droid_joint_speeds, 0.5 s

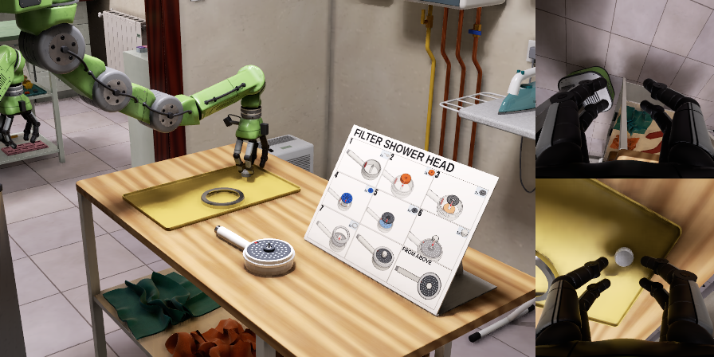R joints 24 45 2 54 135 127 115, 605 -433 39, 0 0 -100, 100 -7 0, 44, tips 18 -30 147, 18 30 147, -18 30 147, -18 -31 147. L joints 15 -18 63 70 116 153 -94, 454 293 62, 0 0 -100, 97 -26 0, 50, tips 18 33 147, 18 -33 147, -18 -33 147, -18 33 147. Torso joints 707. Base. Camera -1180 -1292 806, 84 38 -38, 41 -91 0

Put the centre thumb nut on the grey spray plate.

[0.00, 0.02, -0.06, -0.06, 0.09, -0.16, 0.09, 0.71, 0.000, 0.004, 0.001, 0.000, -0.003, 0.000, 0.000, -0.003, 0.000, 0.000, 0.003, 0.000, 0.00, 0.00, 0.00, 0.00, 0.00, 0.00, 0.00, 0.60, 0.000, 0.000, 0.000, 0.000, 0.000, 0.000, 0.000, 0.000, 0.000, 0.000, 0.000, 0.000, 0.000, 0.000, 0.000, 0.000]
